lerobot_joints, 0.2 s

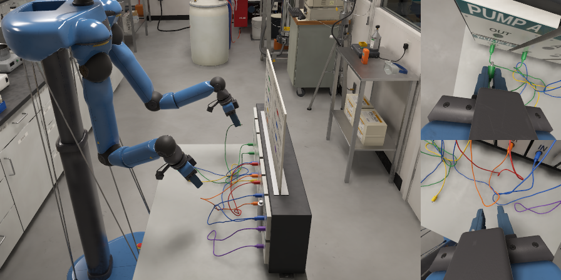R joints 39 -6 126 28 -104 -54, 409 -352 200, 46 21 -86, 42 -91 0, 28. L joints -8 21 91 -1 -88 3, 640 138 189, 41 -4 -91, -8 -100 1, 14. Torso joints 809. Base. Camera 366 -1627 1094, 7 87 -49, 100 -9 -3
{"right_j1.pos": 39.0, "right_j2.pos": -6.2, "right_j3.pos": 125.8, "right_j4.pos": 27.7, "right_j5.pos": -103.6, "right_j6.pos": -53.5, "right_grip.pos": 29, "left_j1.pos": -8.3, "left_j2.pos": 21.4, "left_j3.pos": 90.5, "left_j4.pos": -0.9, "left_j5.pos": -87.9, "left_j6.pos": 3.5, "left_grip.pos": 14, "t1.pos": 808.8, "forward.pos": 0.0, "left.pos": 0.0, "turn_left.pos": 0.0}

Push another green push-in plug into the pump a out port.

{"right_j1.pos": 39.2, "right_j2.pos": -6.3, "right_j3.pos": 125.9, "right_j4.pos": 27.7, "right_j5.pos": -103.7, "right_j6.pos": -53.6, "right_grip.pos": 29, "left_j1.pos": -7.9, "left_j2.pos": 25.0, "left_j3.pos": 83.6, "left_j4.pos": -0.3, "left_j5.pos": -83.4, "left_j6.pos": 0.2, "left_grip.pos": 0, "t1.pos": 808.8, "forward.pos": -0.1, "left.pos": 0.1, "turn_left.pos": 0.0}
